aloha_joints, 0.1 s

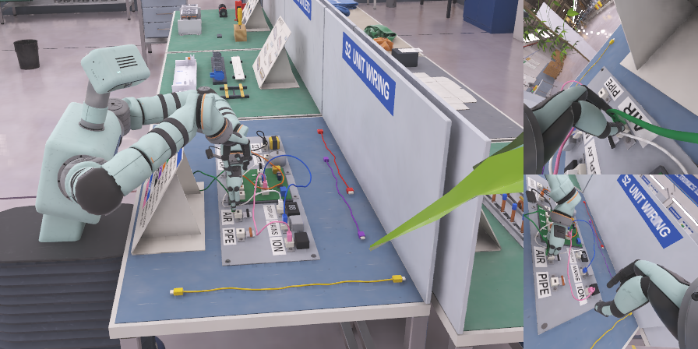R joints 116 102 -67 119 133 -79 36, 483 -253 1054, 4 2 -100, 82 57 4, 19, tips 13 17 105, 13 61 105, 5 36 62. L joints 100 48 -75 106 114 -58 1, 478 -31 841, 0 0 -100, 0 100 0, 6, tips 13 -25 105, 13 -50 106, 5 -38 55. Torso joints 120. Base. Camera 424 -1607 1660, 8 91 -42, 100 -9 -2
[1.748, 0.839, -1.316, 1.850, 1.998, -1.016, 0.024, 0.07, 0.013, -0.025, 0.105, 0.013, -0.050, 0.106, 0.005, -0.038, 0.055, 2.031, 1.786, -1.177, 2.079, 2.323, -1.380, 0.629, 0.23, 0.013, 0.017, 0.105, 0.013, 0.061, 0.105, 0.005, 0.036, 0.062, 0.120, 0.000, 0.000, 0.000]

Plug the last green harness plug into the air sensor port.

[1.748, 0.837, -1.314, 1.839, 2.002, -1.019, 0.017, 0.00, 0.014, -0.033, 0.103, 0.014, -0.042, 0.104, 0.005, -0.038, 0.056, 2.030, 1.786, -1.177, 2.079, 2.323, -1.380, 0.629, 0.23, 0.013, 0.017, 0.105, 0.013, 0.061, 0.105, 0.005, 0.037, 0.062, 0.120, 0.000, 0.000, 0.000]
